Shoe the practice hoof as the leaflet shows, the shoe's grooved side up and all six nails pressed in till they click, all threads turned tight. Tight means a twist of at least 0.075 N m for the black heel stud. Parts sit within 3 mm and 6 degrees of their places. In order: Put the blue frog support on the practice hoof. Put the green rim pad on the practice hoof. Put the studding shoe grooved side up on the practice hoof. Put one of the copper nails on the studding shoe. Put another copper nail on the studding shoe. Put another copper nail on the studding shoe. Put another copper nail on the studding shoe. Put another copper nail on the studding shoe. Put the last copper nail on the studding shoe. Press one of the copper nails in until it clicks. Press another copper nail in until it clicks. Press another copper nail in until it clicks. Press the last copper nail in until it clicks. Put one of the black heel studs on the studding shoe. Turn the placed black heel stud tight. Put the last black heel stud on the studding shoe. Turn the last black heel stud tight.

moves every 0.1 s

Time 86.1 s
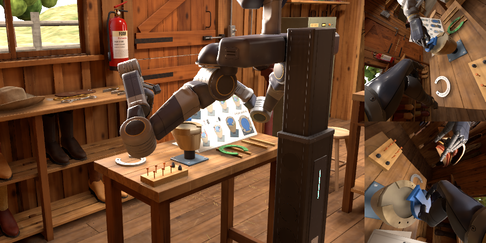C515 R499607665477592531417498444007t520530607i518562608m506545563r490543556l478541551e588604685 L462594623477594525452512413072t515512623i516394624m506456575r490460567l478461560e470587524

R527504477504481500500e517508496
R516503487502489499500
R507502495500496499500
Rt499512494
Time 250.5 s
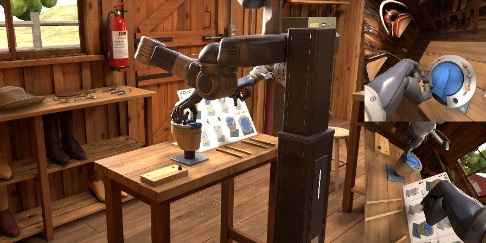C515 R560598690483597518402484493000t521544580i517548625m507544574r490540566l478539560e644607666 L502611648500600500599500513007t518469606i518437608m506457574r490459565l478461560e473534606

L500500498500502500500t500497500i501505500
L500500498500509500500t500501500i500501500
L499500499500517500500t500498498i500505498m500500499l501499499
L499499499500528500500t501489494i502511493m500500497r500500497l501499497e490491484
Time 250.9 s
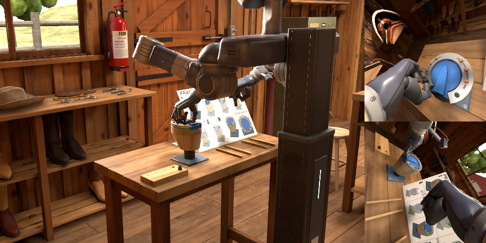C515 R560598690483597518402484493000t521544580i517548625m507544574r490540566l478539560e644607666 L502611648500600500600500494004t518468606i518441607m506457574r490459565l479461559e471533604

L499499499500538500500t502481489i504518488
L499499499501545500500t502481489m500500497r500500497e481487465
L499499499501550500500t503480489i504518489m500500497r500500497l500500498e475496454
L499499500500552500500t503482490i504517490m500500497l500500498
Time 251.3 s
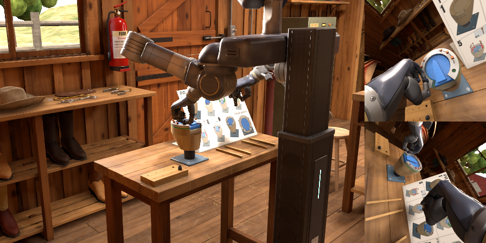C515 R560598690483597518402484493000t521544580i517548625m507544574r490540566l478539560e644607666 L501611648500600499571500430002t517466606i518441607m506457570r490459561l479460556e463529589

L499499500500551500500t502484491i503515491m500500497r500500497l500500498
L500500500501545500500t503486492i503513492m500500497r500500497l501499498e480515447
L500500500501539499500t502489494i502511494m500500497l501499498e485523456
L500500500500536499500t502491495i502509495m500500497r500499497l500499498e491515466
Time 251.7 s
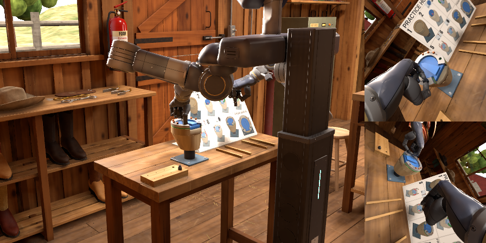C515 R559598690483597518402484493000t521544580i517548625m507544574r490540566l478539560e644607666 L501611648500600499512499401002t517467606i518442608m506457566r490459559l479459553e456534567

L500500500500533500500t502492496i502508496m500500497l500500498e495510477
L500500500500531500500t501493496i501507496m500499498l500499498
L501500501501530500500t501494497i501506497r499499499
L500500501501530500500m500498499l500499499
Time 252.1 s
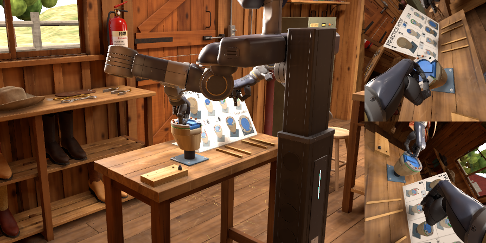C515 R560598690483597518402484493000t521544580i517548625m507544574r490540566l478539560e644607666 L501611649500600500465500406003t518467606i519442608m506456563r490458556l479458551e454537560

L500500500500532500500t501495497r499499499
L501500500500533500500r500499499
L501500500500537500500i500505497
L502500500500545500500i500505498e501530526
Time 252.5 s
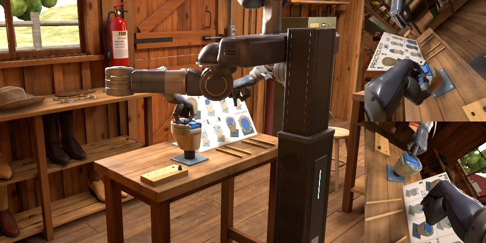C515 R559598690483597519402484493000t521544580i517548625m507544574r490540566l478539560e644607666 L502611649500600500421500438003t518467606i518441608m506455563r490457556l478458551e453553562

L502500499500551500500
L502500499500553501500e509513546
L502500499500553501500
L502500498500553501500e517498552
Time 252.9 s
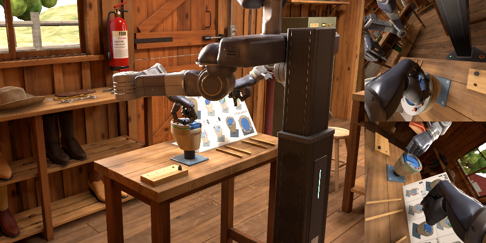C515 R560598690483597518402484493000t521544580i517548625m507544574r490540566l478539560e644607666 L502611649501600501401500513003t518466606i518441608m506455563r490457556l478458551e456559580

L502500498499551501500
L502500498499547501500e520493541
L501500497500539501500t500496498
L501500497500530501500e514488524
